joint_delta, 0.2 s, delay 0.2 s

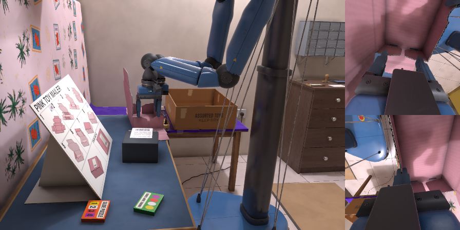R joints -20 0 101 0 -101 -75, 414 -91 64, 1 0 -100, 100 9 1, 3. L joints -23 11 91 0 -102 -62, 471 49 83, 2 0 -100, -100 -9 -2, 76. Torso joints 757. Base. Camera 593 1256 467, -18 -94 -30, -98 18 3

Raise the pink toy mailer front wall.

R503503469501525494497 L499499477503514498501 T498
